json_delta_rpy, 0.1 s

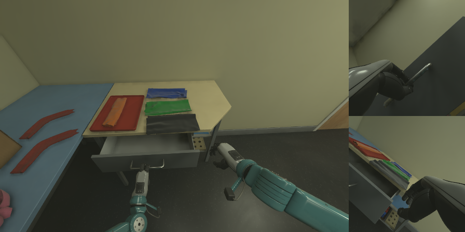R 443 -160 863, 34 20 -92, 91 15 37, 20, tips 15 29 124, 21 64 125, 4 64 125. L 479 136 713, 87 3 -50, -50 -2 -87, 0, tips 15 -45 122, 22 -53 124, 3 -49 123. Base. Head 0 41. Camera 171 0 1326, 75 0 -66, 0 -100 0

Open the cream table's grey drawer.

{"left": {"position": {"x": -2.9, "y": -0.1, "z": 0.0}}}
